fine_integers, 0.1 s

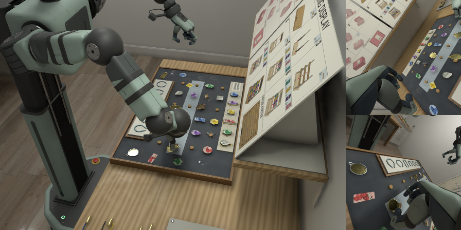R 490 -187 53, -1 0 -100, -34 94 0, 21, tips 13 16 91, 14 63 92, 5 37 62, -9 34 56. L 441 207 191, -1 -1 -100, -99 17 0, 23, tips 13 -15 90, 13 -64 91, 5 -37 63, -8 -34 56. Base. Camera 705 -895 805, -21 73 -65, 97 26 -3
49026,-18675,5278,5428,-30845,-8,2089,1336,1630,9059,1369,6292,9179,515,3665,6207,-860,3361,5585,44078,20662,19059,20188,-23972,15,2275,1339,-1489,9048,1340,-6393,9129,518,-3655,6277,-823,-3384,5566,0,0,0

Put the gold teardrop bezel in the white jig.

49067,-18639,4935,5810,-30822,-105,2081,1344,1640,9107,1369,6308,9184,513,3664,6195,-860,3361,5596,44000,20667,19092,20188,-23970,34,2322,1345,-1481,9049,1333,-6407,9133,531,-3661,6320,-888,-3383,5524,-6,0,-1
